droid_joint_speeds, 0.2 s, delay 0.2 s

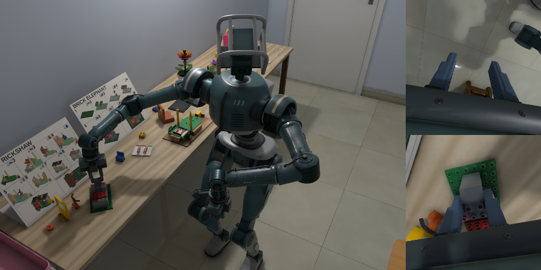R joints 69 45 -68 61 -106 89 -41, 566 -384 80, 0 0 -100, -81 59 0, 31. L joints 93 46 -104 104 89 -79 -16, 448 204 105, -1 2 -100, -96 -27 1, 50. Torso joints 379. Base. Camera 1216 755 1194, -63 -51 -59, -62 78 -2

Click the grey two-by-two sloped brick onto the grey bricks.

[0.00, 0.01, 0.00, 0.02, -0.01, -0.01, 0.01, 0.58, 0.00, 0.00, 0.00, 0.00, 0.00, 0.00, 0.00, 0.55, 0.001, 0.000, 0.000, 0.00]
